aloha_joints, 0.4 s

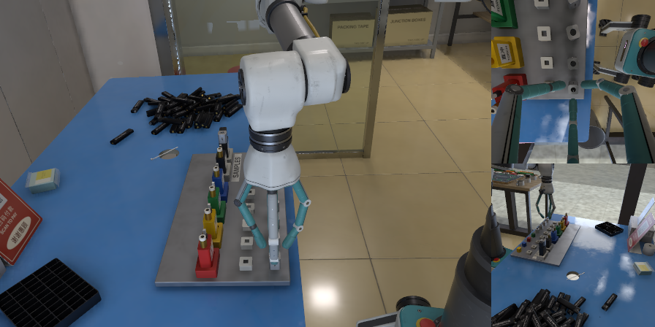R joints 97 13 -104 123 81 -79 -48, 417 98 54, 0 0 -100, -93 36 0, 32, tips 0 -22 199, 19 11 200, -19 11 200. Torso joints 248. Base. Camera 338 584 538, 20 -82 -54, -98 -20 -6
[1.687, 0.234, -1.813, 2.142, 1.418, -1.374, -0.845, 0.18, 0.000, -0.022, 0.199, 0.019, 0.011, 0.200, -0.019, 0.011, 0.200, 0.248, 0.000, 0.000, 0.000]

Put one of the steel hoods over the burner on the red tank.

[1.665, 0.231, -1.834, 2.129, 1.388, -1.361, -0.838, 0.18, 0.000, -0.021, 0.199, 0.019, 0.011, 0.199, -0.019, 0.011, 0.200, 0.248, 0.000, 0.000, 0.000]
